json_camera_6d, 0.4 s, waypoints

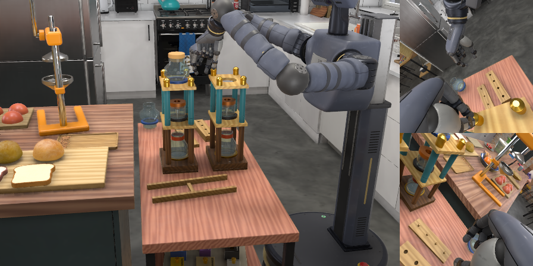R 5 -245 1827, -1 93 37, -86 18 -47, 16, tips 15 25 124, 16 69 125, 6 43 74, -10 40 66, -22 39 60. L 46 -237 1600, -1 93 36, 36 34 -87, 0, tips 13 -39 125, 17 -50 125, 6 -44 74, -10 -40 66, -21 -39 59. Base. Camera 699, 0 -93 -36
{"right": {"position": [0.005, -0.245, 1.827], "rotation": [0.506, 0.318, -0.802, -0.862, 0.181, -0.473], "gripper": 0.016, "thumb": [0.015, 0.025, 0.124], "index": [0.016, 0.069, 0.125], "middle": [0.006, 0.043, 0.074], "ring": [-0.010, 0.040, 0.066], "little": [-0.022, 0.039, 0.060]}, "left": {"position": [0.046, -0.237, 1.600], "rotation": [0.933, -0.125, 0.337, 0.359, 0.343, -0.868], "gripper": 0.000, "thumb": [0.013, -0.039, 0.125], "index": [0.017, -0.050, 0.125], "middle": [0.006, -0.044, 0.074], "ring": [-0.010, -0.040, 0.066], "little": [-0.021, -0.039, 0.059]}, "base": [0.000, 0.000, 0.000]}

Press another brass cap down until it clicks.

{"right": {"position": [0.005, -0.244, 1.827], "rotation": [0.506, 0.318, -0.802, -0.862, 0.181, -0.473], "gripper": 0.016, "thumb": [0.015, 0.025, 0.124], "index": [0.016, 0.068, 0.125], "middle": [0.006, 0.043, 0.074], "ring": [-0.010, 0.041, 0.065], "little": [-0.021, 0.039, 0.060]}, "left": {"position": [0.042, -0.212, 1.606], "rotation": [0.933, -0.129, 0.336, 0.359, 0.336, -0.870], "gripper": 0.000, "thumb": [0.017, -0.062, 0.116], "index": [0.020, -0.029, 0.116], "middle": [0.006, -0.044, 0.071], "ring": [-0.010, -0.040, 0.063], "little": [-0.021, -0.040, 0.057]}, "base": [0.000, 0.000, 0.000]}
